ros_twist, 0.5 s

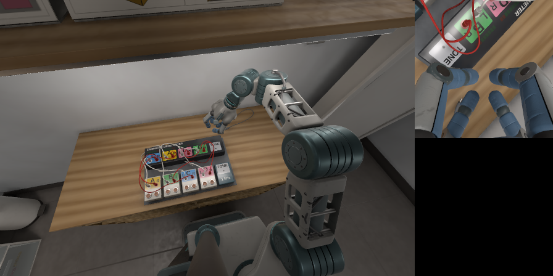R 62 591 164, -33 11 -94, -1 99 12, 28, tips 0 -23 158, 23 0 157, 0 23 157, -23 0 158. Base. Head 78 60. Camera -46 229 697, 10 49 -87, 98 -21 0

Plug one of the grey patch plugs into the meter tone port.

twist: {linear: {x: 0.135, y: 0.085, z: -0.034}, angular: {x: -0.42, y: -0.24, z: -1.30}}
gripper: {position: 0.028}
thumb: {thumb_x: 0.000, thumb_y: 0.000, thumb_z: 0.000}
index: {index_x: 0.000, index_y: 0.000, index_z: 0.000}
middle: {middle_x: 0.000, middle_y: 0.000, middle_z: 0.000}
ring: {ring_x: 0.000, ring_y: 0.000, ring_z: 0.000}
cmd_vel: {linear: {x: 0.000, y: 0.000}, angular: {z: 0.000}}
head: {pan: 0.00, tilt: 0.00}
